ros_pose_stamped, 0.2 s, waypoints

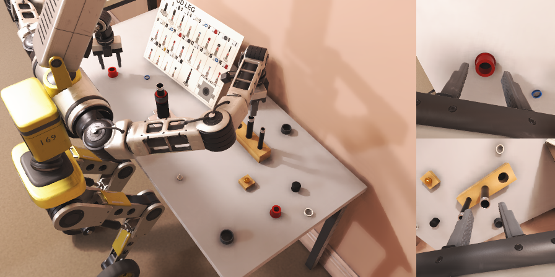R 519 -256 189, 1 0 -100, 34 94 0, 42. L 293 334 52, -1 0 -100, 92 -39 -1, 55. Base. Camera -117 -929 1186, 35 51 -78, 82 -57 0
right_pose: {position: {x: 0.5191, y: -0.2562, z: 0.1888}, orientation: {x: 0.173, y: 0.985, z: 0.000, w: 0.004}}
right_gripper: {position: 0.0420}
left_pose: {position: {x: 0.2927, y: 0.3340, z: 0.0522}, orientation: {x: -0.835, y: -0.551, z: 0.003, w: 0.004}}
left_gripper: {position: 0.0547}
base: {forward: 0.0000, left: 0.0000, turn_left: 0.000}

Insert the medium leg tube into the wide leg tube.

right_pose: {position: {x: 0.5239, y: -0.2604, z: 0.1679}, orientation: {x: 0.192, y: 0.981, z: -0.001, w: -0.001}}
left_pose: {position: {x: 0.2927, y: 0.3338, z: 0.0524}, orientation: {x: -0.835, y: -0.551, z: 0.003, w: 0.004}}
